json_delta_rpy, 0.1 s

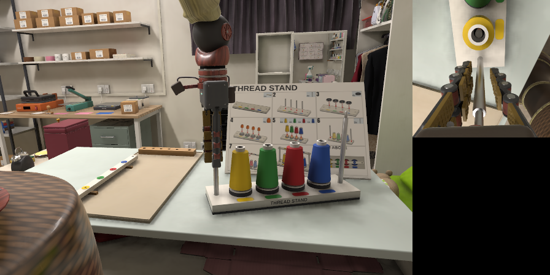R 485 -248 924, 0 0 -100, -95 -32 0, 28. Base. Camera -169 -351 1142, 95 18 -25, 17 -98 -3

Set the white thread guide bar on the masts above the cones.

{"arm": {"position": {"x": 0.1, "y": -0.5, "z": 5.5}}}
